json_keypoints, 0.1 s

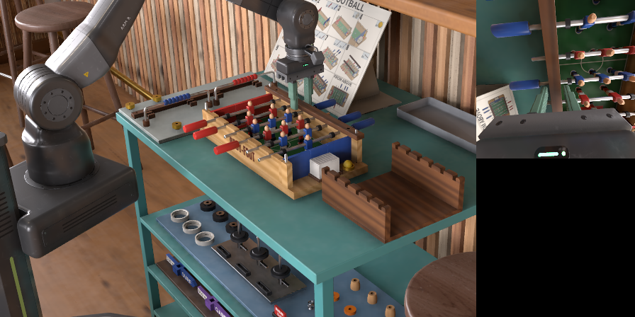R 620 -253 95, 0 0 -100, -94 33 0, 33. Base. Camera -849 -1341 897, 66 59 -46, 64 -77 -7
{"arm": {"points": [620.7, -253.0, 215.1, 645.4, -261.6, 95.0, 595.4, -244.2, 95.2]}, "base": [0.0, 0.0, 0.000]}

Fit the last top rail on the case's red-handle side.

{"arm": {"points": [620.6, -253.7, 221.1, 645.3, -262.4, 101.0, 595.3, -245.0, 101.2]}}
